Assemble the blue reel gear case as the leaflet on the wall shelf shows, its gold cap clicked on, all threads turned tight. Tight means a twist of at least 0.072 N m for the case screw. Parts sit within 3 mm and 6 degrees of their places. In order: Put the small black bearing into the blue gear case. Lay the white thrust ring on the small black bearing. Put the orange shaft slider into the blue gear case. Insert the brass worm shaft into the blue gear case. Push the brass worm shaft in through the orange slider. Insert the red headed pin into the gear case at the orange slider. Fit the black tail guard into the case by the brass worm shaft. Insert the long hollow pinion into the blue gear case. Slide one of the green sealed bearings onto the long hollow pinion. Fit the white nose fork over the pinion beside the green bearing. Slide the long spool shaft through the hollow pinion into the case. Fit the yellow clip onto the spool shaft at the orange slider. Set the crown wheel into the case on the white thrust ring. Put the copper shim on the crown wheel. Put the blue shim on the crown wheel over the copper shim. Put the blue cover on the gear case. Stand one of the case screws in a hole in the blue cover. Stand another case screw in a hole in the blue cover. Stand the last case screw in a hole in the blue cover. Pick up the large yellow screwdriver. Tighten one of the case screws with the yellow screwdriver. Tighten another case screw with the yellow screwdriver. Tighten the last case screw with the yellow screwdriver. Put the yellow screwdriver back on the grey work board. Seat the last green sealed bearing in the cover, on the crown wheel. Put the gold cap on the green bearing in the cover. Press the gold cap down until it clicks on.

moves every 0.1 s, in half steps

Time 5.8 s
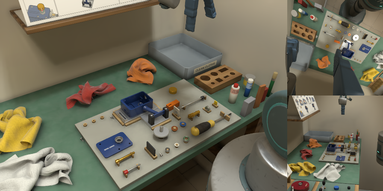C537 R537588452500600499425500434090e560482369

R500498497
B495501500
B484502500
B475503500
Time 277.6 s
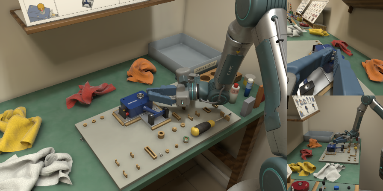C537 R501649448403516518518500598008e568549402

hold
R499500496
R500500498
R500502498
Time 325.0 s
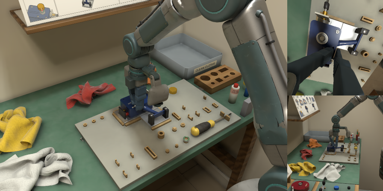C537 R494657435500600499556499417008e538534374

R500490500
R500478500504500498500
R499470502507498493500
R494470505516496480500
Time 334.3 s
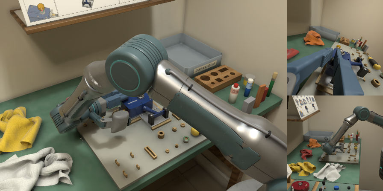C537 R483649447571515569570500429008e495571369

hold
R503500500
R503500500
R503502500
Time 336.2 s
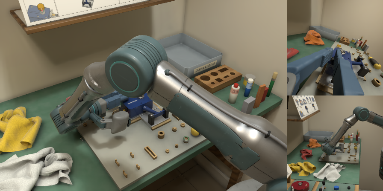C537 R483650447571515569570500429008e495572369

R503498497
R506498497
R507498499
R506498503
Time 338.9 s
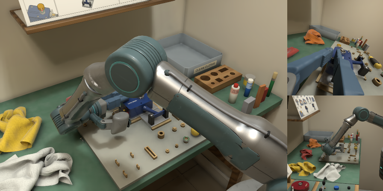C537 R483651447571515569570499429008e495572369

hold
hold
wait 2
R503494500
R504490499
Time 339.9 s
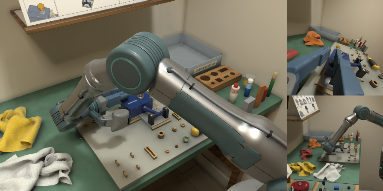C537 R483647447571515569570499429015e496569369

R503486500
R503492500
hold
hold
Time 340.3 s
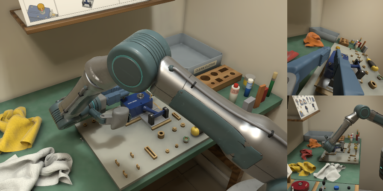C537 R483645447571515569570499429015e496568368

R503498500
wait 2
R496498493500506508500
R489500486501514518497
R474506475501526533497
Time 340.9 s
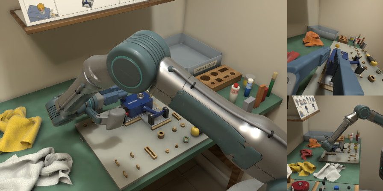C537 R482646445574521564565505424015e496568368

R463514465501536544500
R454522458499544553500
R453526455500546556500
R451528455500546559500
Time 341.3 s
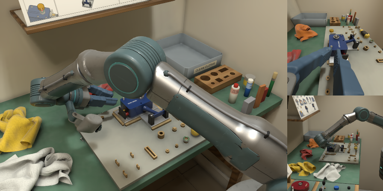C537 R473650437578546543537523410012e494572369

R449528457500546558500
R447528455500546558503
R447528455500548558503
R446526457500548559503
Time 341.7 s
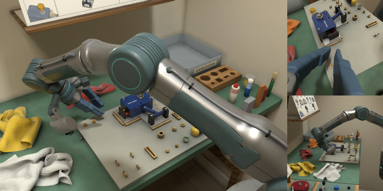C537 R460657427560578517488530405015e496571370

R444526459499546560494
R444524458499546559500
R444524458500548558500
R443522461500546558500
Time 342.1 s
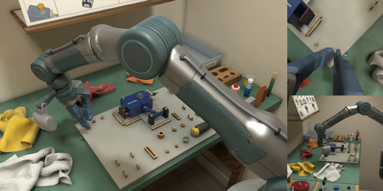C537 R447663418527596502447517417008e502561370

R446518465500542554500
R461512473500532542500
R478508482500522528500
R490504493
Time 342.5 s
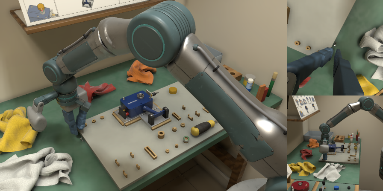C537 R439666413501600500429501430008e507553368

hold
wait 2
R504496499
hold
hold
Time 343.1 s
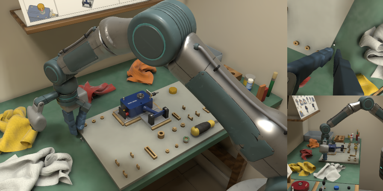C537 R439666413501600500429500430008e507552368

hold
R506500500500504500500
R510504501501508501500
R518508504501512501500
R523512505500514500500
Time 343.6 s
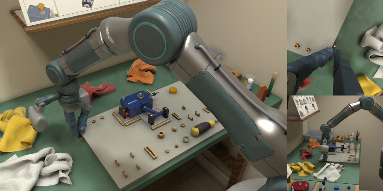C537 R441667414500600500425500433008e508552368

R520514505500512500500
R512512502499508502500
R506508499
R503506500
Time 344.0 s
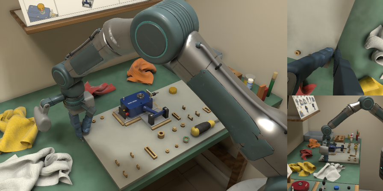C537 R443670414500600500421500438008e509552369

hold
hold
R503496500
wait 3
R503500500
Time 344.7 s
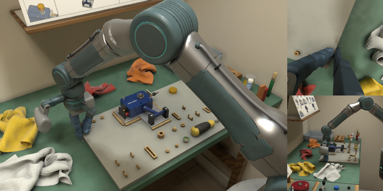C537 R443671414500600500421500438008e508552369

hold
R503500500
hold
R501500498
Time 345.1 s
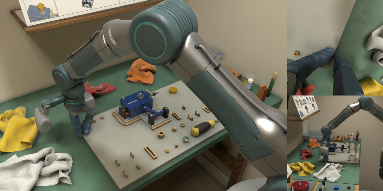C537 R443671414500600500421500438008e508553370

hold
R503498500
hold
hold
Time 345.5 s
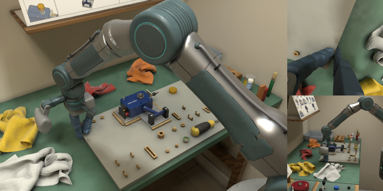C537 R443671414500600500421500438008e508553370

hold
hold
hold
hold
R500500500
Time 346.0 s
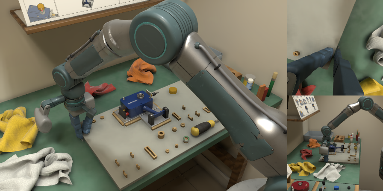C537 R443671414500600500421500438008e508553370

R499500502
R498500503
R498500506
R497500508
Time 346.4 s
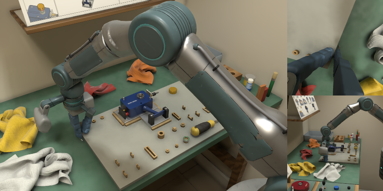C537 R442672415500600499421500438008e508554370

R497500508
R495500506
R496502505
R498502506
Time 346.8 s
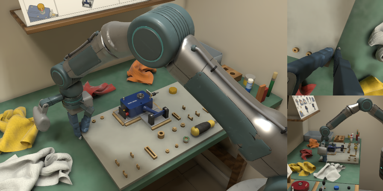C537 R441672417500600499421500438008e507555371

R497500508
R497494508
R499484504
R500476503
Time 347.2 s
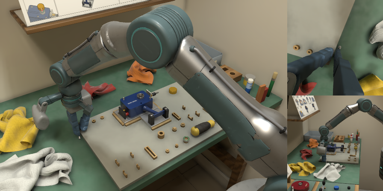C537 R440671418500600499421500438008e507556371

R500474503
R500478503
R502486501
hold
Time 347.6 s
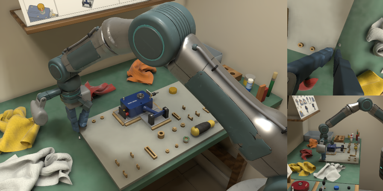C537 R440667418500600500421500438008e508554371

hold
R501494498503506500500
R504492498506516499500
R506490495510536503500
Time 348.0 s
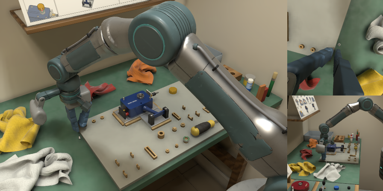C537 R440667418500600502417501445008e508554370

R509490494514554505500
R510490492516566507500
R511494494517572510505
R511494493516574515500
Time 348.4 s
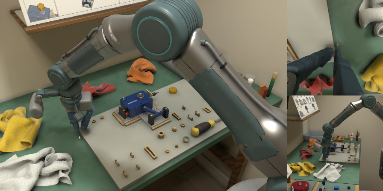C537 R442666417499599513401501484008e509548366

R511496492515574519500
R510496490514574522500
R511496491511574527500
R510496491508572529497
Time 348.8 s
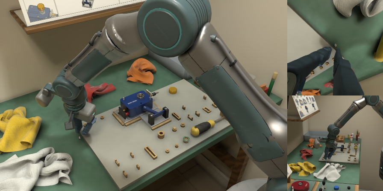C537 R444665415492596526411481542013e512543361

R511496491506570532500
R511498491503568534500
R509496492499562533500
R508498494496546526500
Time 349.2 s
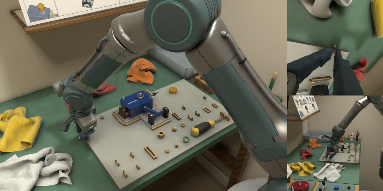C537 R445665414485593532441465573009e515539358

R506498495497530518500
R504496498499516509500
hold
hold
hold
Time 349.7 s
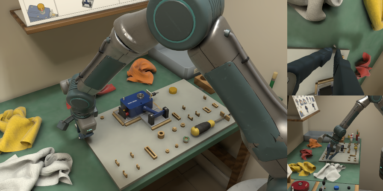C537 R445665413482592534455462581009e516538357

hold
R498500499
R491504500
R481510502
R476514504500498500500
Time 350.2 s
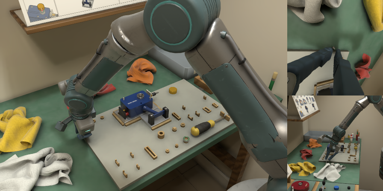C537 R444666413482592534455462581009e514540358

R475516501
R480518499
R489516499499500502500
R497516501
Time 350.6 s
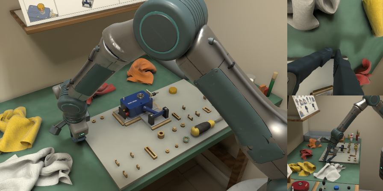C537 R439670413482593533454462580009e510544359

R502508501
R502506501
hold
hold
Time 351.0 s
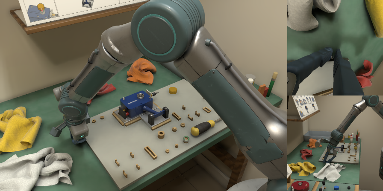C537 R438673414482593533454462581009e509545360

R503496499
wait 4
R503500499
hold
R503500499
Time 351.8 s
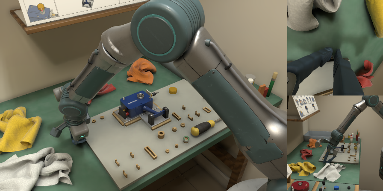C537 R438673414482593533454462581009e509545360

R502500501
hold
R502500501
hold
R503500499
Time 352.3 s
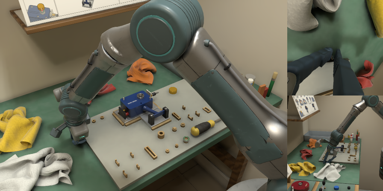C537 R438674414482593533454462581009e509546360

hold
R503498499
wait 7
R504498497
R504498497500500500503
R504498497500500500503
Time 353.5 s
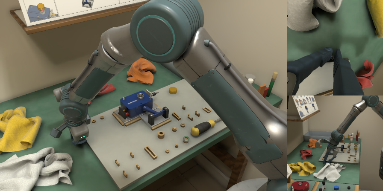C537 R438674413482592533454462580009e509545360

R503498499500500500503
R503500499502498501496
R503500499505498503500
R504500500509496505500
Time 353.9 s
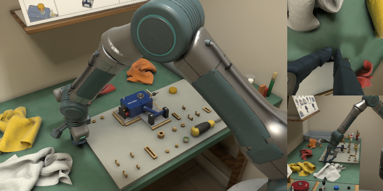C537 R438674413481592534454461580011e509545359

R503500499509494505500
R503500499506496506500
R503500499504496505500
R503500499504498502500
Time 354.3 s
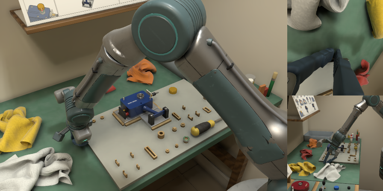C537 R438674413476589539453454576005e509544358

hold
hold
R503500499498500499495
hold
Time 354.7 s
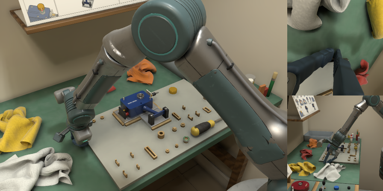C537 R438674413476589539453454575005e509544358

R503500499500500500500
hold
hold
hold
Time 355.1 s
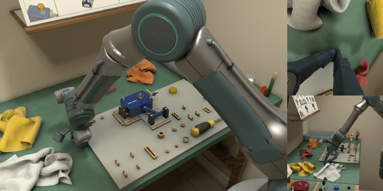C537 R438674413476589539453454575002e509544358

hold
hold
R503494499
R503488499
R504474500502496497500
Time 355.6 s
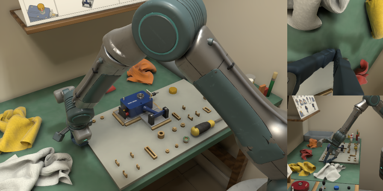C537 R438673413476589539453454575002e510544358

R511464501505492491500
R519464506507480479500
R529472510513468463500
R536478514516460453500
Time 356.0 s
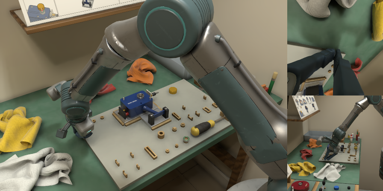C537 R443666415486590542432461562002e512541356

R541480516516454447500
R543482518513452441500
R544484517510452441500
R544484516506452441500
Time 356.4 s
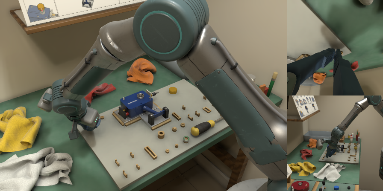C537 R451663419507587548405491530002e510542356

R544482517502454439500
R544482516498456438500
R542482517494456438500
R543480516491458438500
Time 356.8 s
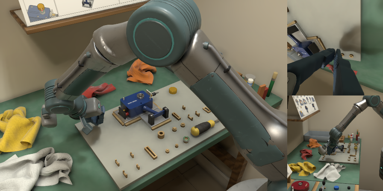C537 R460660422528581552406535497002e507545356

R544480515487460436500
R543480516483460436500
R544482516479462437500
R545480516475466437500
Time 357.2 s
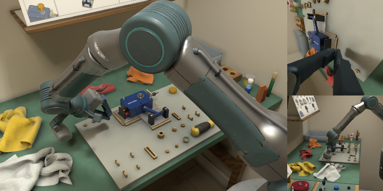C537 R468656425548570553436569466002e504550358

R544480516473468436500
R543480516469470437500
R543480515466474439500
R543480514462476438500
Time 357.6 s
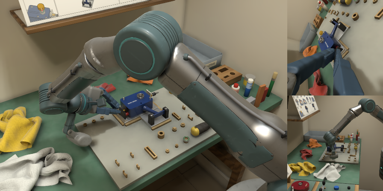C537 R476653428564558550475578442002e501556361

R542480513459478438500
R541480513457482440500
R542480514454486441500
R543484515451490443500
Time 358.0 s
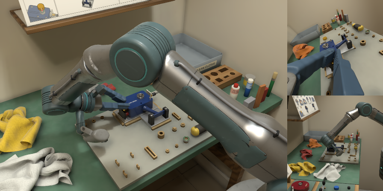C537 R484649431579542544515557419002e498563366

R543488514449492445500
R541492513449494448500
R537496510449498452500
R528498508461500463500
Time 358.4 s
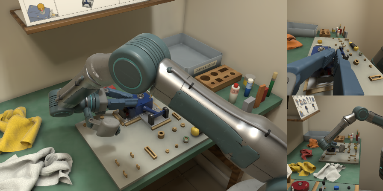C537 R492648434590525535533514407002e496572372

R518498505475500477500
R510496503489500490500
R506498500497500497500
hold
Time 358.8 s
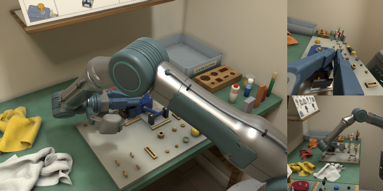C537 R494648435593518532533500406002e496575374

R503498499
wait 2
R503500499
R503502499
R500506500
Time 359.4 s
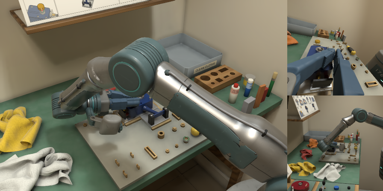C537 R494648435593518533533500406002e496575374

R500508500499498502500
R501506498
R503502499
hold
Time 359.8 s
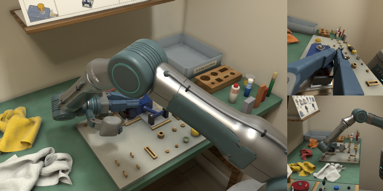C537 R494650435592519533534500406002e496576374

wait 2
R503498499
hold
R503500499
hold
R503500499
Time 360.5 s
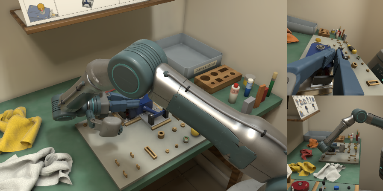C537 R494650435592519533534500406002e495576374

R503500499
hold
R502500501
R502502501
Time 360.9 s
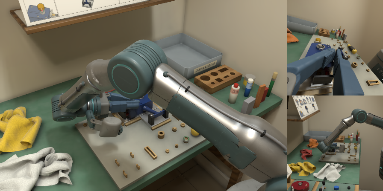C537 R494651435592519533534500406002e495576374

hold
R504500499
R503498499
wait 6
R504496499
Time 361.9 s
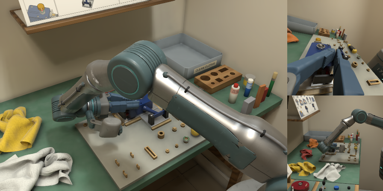C537 R494651435592519533534500406002e495577374

hold
R504498499500500500510
R502498501500500500506
hold
